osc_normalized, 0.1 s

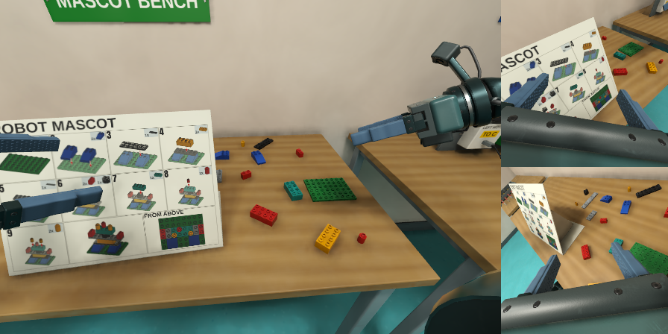R 383 -329 247, 59 62 -52, 60 -77 -23, 83. L 404 139 256, 61 -67 -42, -79 -54 -28, 110. Base. Camera 113 -27 414, 79 -25 -57, -30 -95 0

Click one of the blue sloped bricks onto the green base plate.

[0.132, 0.031, -0.042, -0.025, 0.000, -0.050, -0.07, 0.000, 0.000, 0.000, 0.000, 0.000, 0.000, -1.00, 0.000, 0.000, 0.000]
